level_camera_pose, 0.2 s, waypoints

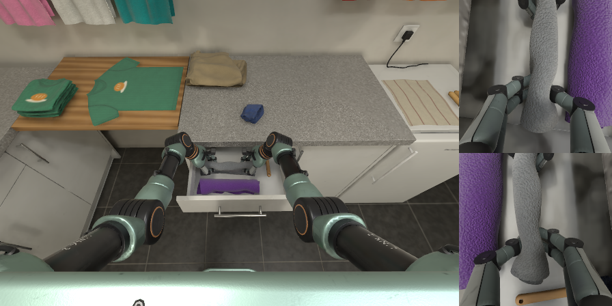R 68 786 459, -45 88 14, 0 -16 99, 14, tips 0 -22 145, 12 9 148, -12 9 146. L -74 784 459, 44 88 15, 1 17 -99, 12, tips 0 20 145, 12 -9 147, -12 -10 146. Base. Head 0 56. Camera 829, 0 83 55, 100 0 0
R517696365455588514500484599014t500500500i500500500m500500500 L482696365544588515501517401012t500500500i500500500m500500500 B500500500 E500500

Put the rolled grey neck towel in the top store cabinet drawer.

R517698366456588516500482598000t500508497i500490496m500495498 L481698365543588519500521402000t500489497i500510496m500508497 B500499500 E500498
